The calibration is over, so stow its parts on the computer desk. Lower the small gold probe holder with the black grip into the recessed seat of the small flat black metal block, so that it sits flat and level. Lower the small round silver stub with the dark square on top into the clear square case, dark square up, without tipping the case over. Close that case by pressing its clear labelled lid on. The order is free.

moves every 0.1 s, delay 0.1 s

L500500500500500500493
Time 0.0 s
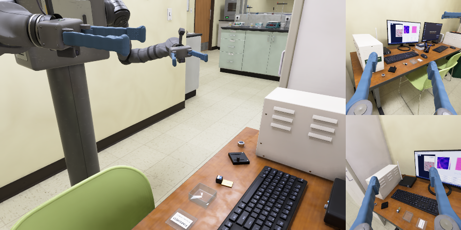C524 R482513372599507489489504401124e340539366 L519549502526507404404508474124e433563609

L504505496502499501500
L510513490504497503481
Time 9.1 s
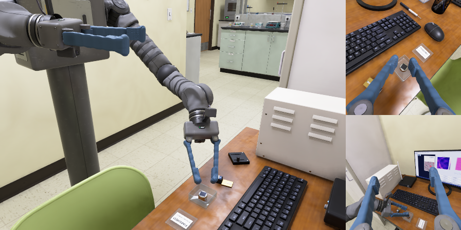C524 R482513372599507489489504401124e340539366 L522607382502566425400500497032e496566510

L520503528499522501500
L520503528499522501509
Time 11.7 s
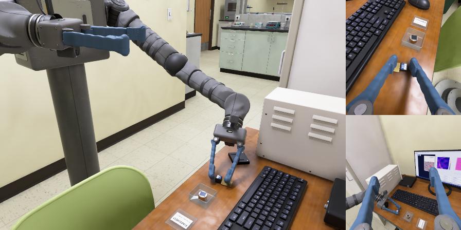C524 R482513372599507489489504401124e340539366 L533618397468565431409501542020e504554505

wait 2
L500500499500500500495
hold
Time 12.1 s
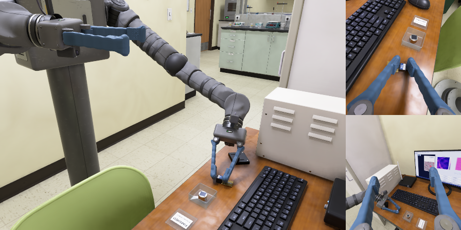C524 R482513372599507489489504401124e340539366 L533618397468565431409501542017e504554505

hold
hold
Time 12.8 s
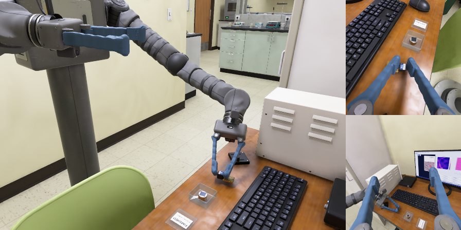C524 R482513372599507489489504401124e340539366 L535614398470566431408501540017e506555510

L524488546499479501500
L525489548499478500500
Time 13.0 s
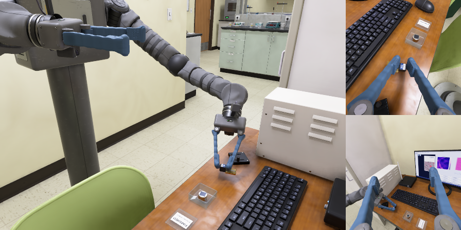C524 R482513372599507490489504401124e340539366 L538611405477566428405500530017e507559521

L525489549499478500500
L525492550500480500500
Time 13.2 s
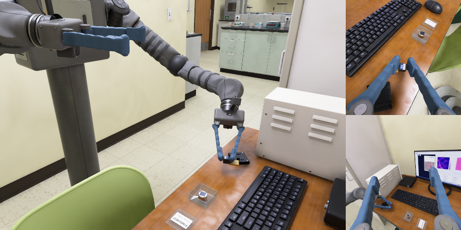C524 R482513372599507490489504401124e340539366 L543610413487566426402500518017e507561532

L525494549500483501500
L521498541500488501500e494502537
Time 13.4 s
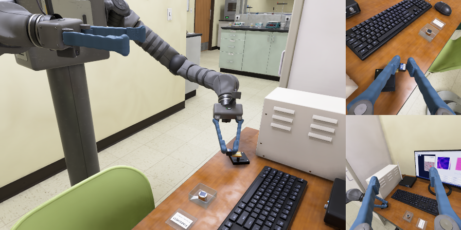C524 R482513372599507490489504401124e340539366 L547608421497566425400500505017e507562542

L516500531500492500500
L509501518
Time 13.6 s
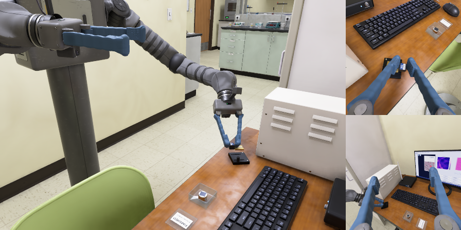C524 R482513372599507490489504401124e340539366 L551607429503565424400500496017e506562550

L505500509500498500500
hold
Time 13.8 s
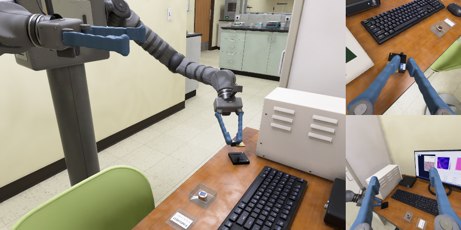C524 R482513372599507489489504401124e340539366 L553607433505566425400500493017e505562553

hold
hold
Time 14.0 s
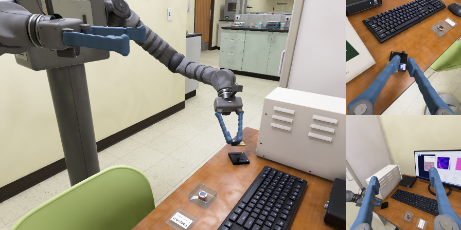C524 R482513372599507489489504401124e340539366 L553607434505565425400500493017e505562553

L501504492
L501507484
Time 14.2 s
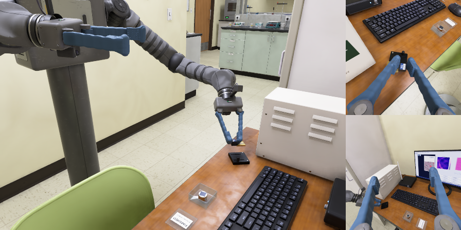C524 R482513372599507489489504401124e340539366 L554607434505565425400500493017e505562553

L501511478
L501513478500500499500
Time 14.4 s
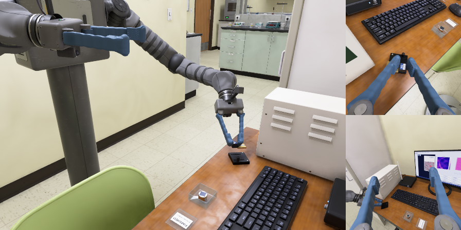C524 R482513372599507489489504401124e340539366 L554609431505565424400500493017e505563551

L501514485
L501513492
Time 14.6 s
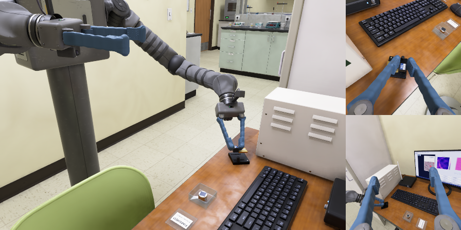C524 R482513372599507489489504401124e341539366 L554611427505565424400500493017e505564547

L501511497
L500508499
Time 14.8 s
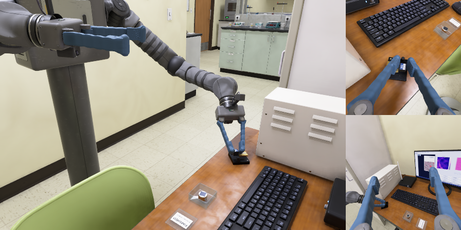C524 R482513372599507489489504401124e341539366 L554613426506565424400500493017e504564545

hold
hold
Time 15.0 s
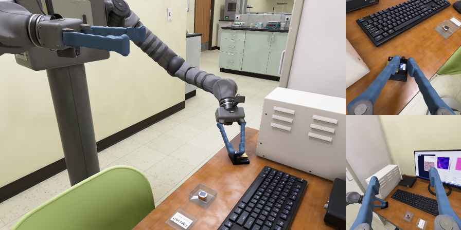C524 R482513372599507489489504401124e340539366 L554615426506565424400500493017e504565544

L500501500
hold
hold
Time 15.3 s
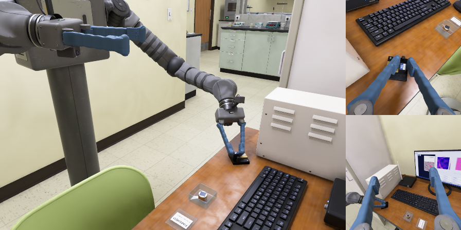C524 R482513372599507489489504401124e340539366 L554615426506565425400500493017e504565544

hold
L500500500500500500510
L500498501500500501508
L500491502
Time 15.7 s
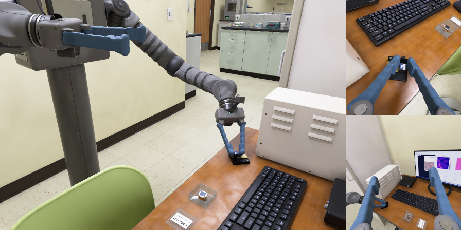C524 R482513372599507489489504401124e340539366 L554615426506565425400500493017e504565544

L500482504500500500514
L499469510
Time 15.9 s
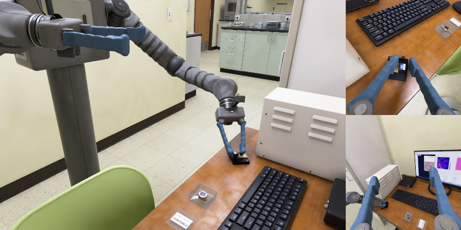C524 R482513372599507489489504401124e340539366 L554613426505565424400500493025e504565544

L499459518500500500532
L498453530
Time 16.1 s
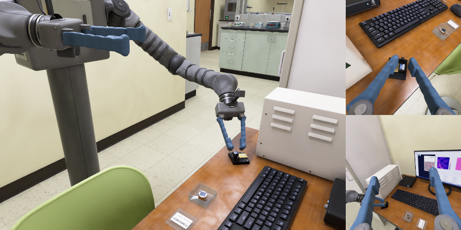C524 R482513372599507489489504401124e340539366 L554608428506565425400500493029e505563547

L497454538500501500532
L496462538
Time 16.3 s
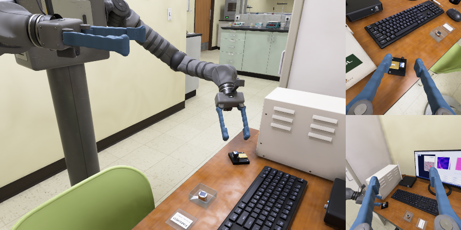C524 R482513372599507489489504401124e340539366 L554600433506565425400500492062e507560552

L496470531e501486532
L497482519
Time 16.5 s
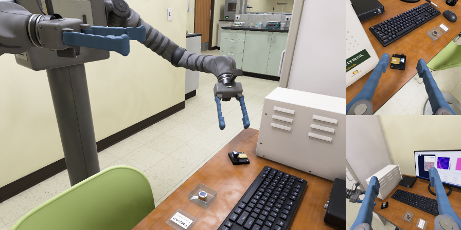C524 R482513372599507490489504401124e340539366 L553593440506565425400501493070e508556560

L499491509
hold
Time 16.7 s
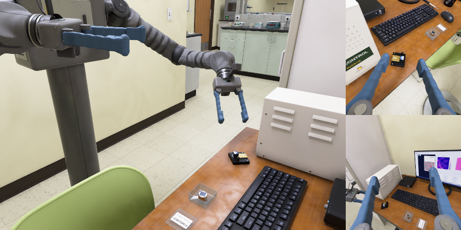C524 R482513372599507489489504401124e340539366 L553590443506565425400501493070e508555564

hold
hold
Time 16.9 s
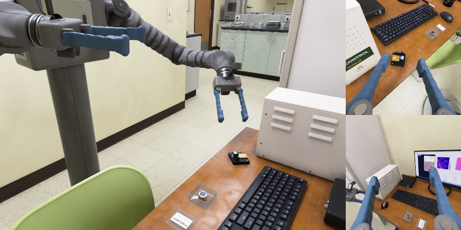C524 R482513372599507489489504401124e340539366 L553590443505565425400500493070e508554565

R503511499501502502497
R506524497501504504492
R510541496502506507500
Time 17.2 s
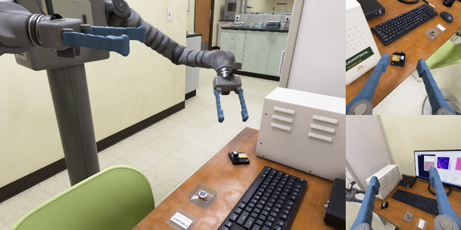C524 R482514372599507489489504401124e341539367 L553590443505565425400500493070e508554565

R512553494503508509486
R513560494504510511500e519529513
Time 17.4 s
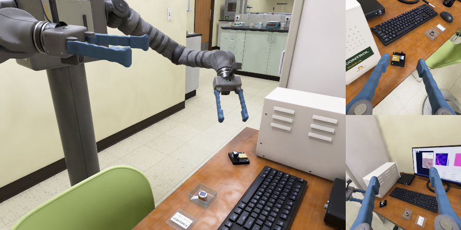C524 R484520371598511486485504401122e342542367 L553590443505565425400500493070e508554565

R514564494504510512495e522531515
R514565493504511512500
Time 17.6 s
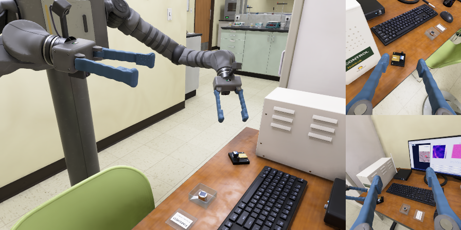C524 R486530370597517481480506402110e345546369 L553590443505565425400500493070e508554564

R515565493504511512494
R514565493504511512500
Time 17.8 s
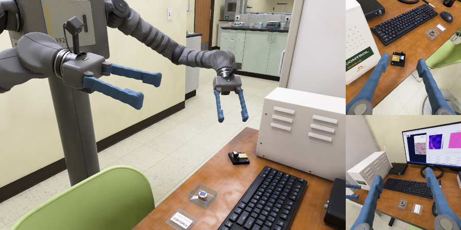C524 R488541369594524476474506404105e349552372 L553590443505565425400500493070e508554564

R514565494504510512495e525526519
R514566494504510512500
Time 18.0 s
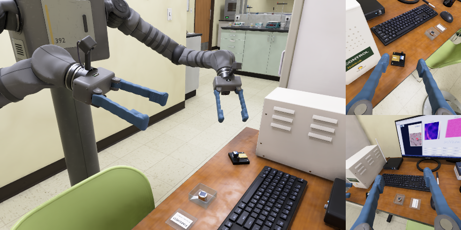C524 R491552368590531471467507406099e353556375 L553590443505565425400500493070e508554564

R514565494504510512494
R514565494503511512500
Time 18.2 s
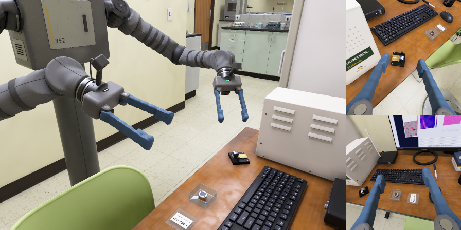C524 R493563367586538467462507408094e357560378 L553590443505565425400500493070e508554564

R514565494503511512495
R514565494503511512500
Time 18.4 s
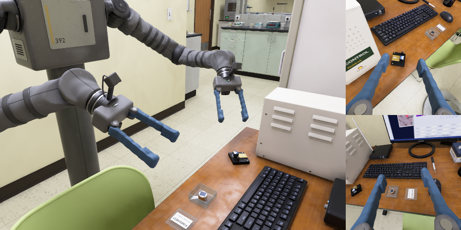C524 R496574365581545463456506411088e362564381 L553590443505565425400500493070e508554564

R513564493504511512495e532517524
R513562494504510511500e532515524
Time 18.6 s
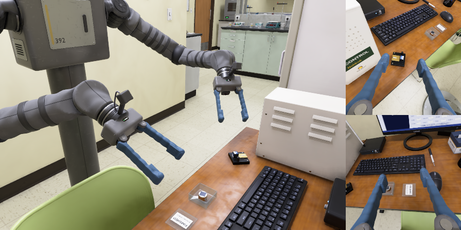C524 R498585364575551459450504414083e367567385 L553590443505565425400500493070e508554564

R512558495504509511500
R509546496503507509500
